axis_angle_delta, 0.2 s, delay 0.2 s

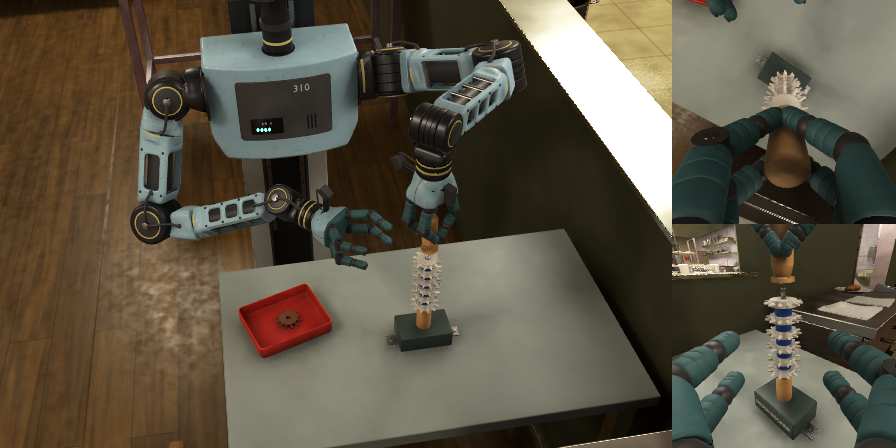R 423 130 188, 71 70 -1, 70 -71 0, 66, tips 19 -41 131, 19 41 131, -19 41 131, -19 -42 131. L 508 213 283, 0 0 -100, -54 84 0, 0, tips 19 4 130, 19 -7 131, -19 -5 129, -19 10 129. Base. Camera 1501 -85 1200, -75 10 -66, 16 99 -3

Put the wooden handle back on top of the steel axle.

right position: 0.0 0.0 0.0; gripper: 6.6; thumb: 0.0 -0.1 0.0; index: 0.0 0.0 0.1; middle: 0.0 0.0 0.0; ring: 0.0 0.0 0.0
left position: 0.0 -0.1 -1.7; rotation: 0.01 0.04 -1.00 2.0; thumb: -0.1 -1.0 -0.5; index: 0.0 1.5 -0.8; middle: 0.0 1.0 -0.5; ring: 0.0 -0.9 -0.4
base: 0.0 0.0 0.0
